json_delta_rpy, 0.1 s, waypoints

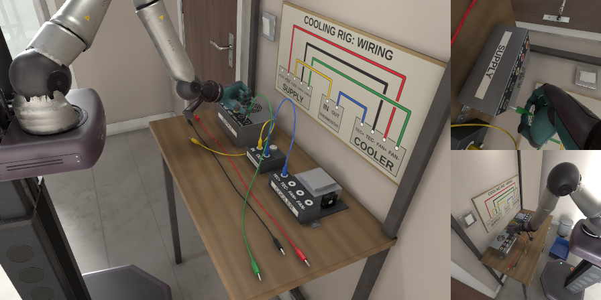R 596 169 131, 78 -39 -50, 44 90 0, 1, tips 19 34 106, 18 56 108, 7 45 62, -10 43 55, -22 42 50. Base. Camera 269 -743 660, 20 79 -58, 97 -25 0

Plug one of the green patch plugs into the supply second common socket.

{"arm": {"position": {"x": 0.8, "y": -0.1, "z": -2.8}, "rotation": {"roll": 0.4, "pitch": 0.0, "yaw": -0.2}, "thumb": {"thumb_x": 0.6, "thumb_y": 9.0, "thumb_z": -4.7}, "index": {"index_x": 1.5, "index_y": -7.8, "index_z": -4.2}, "middle": {"middle_x": 0.0, "middle_y": 0.0, "middle_z": 0.4}, "ring": {"ring_x": -0.2, "ring_y": -0.2, "ring_z": 0.1}, "little": {"little_x": 0.5, "little_y": -0.4, "little_z": 0.5}}, "base": {"forward": 0.5, "left": 0.1, "turn_left": 0.0}}
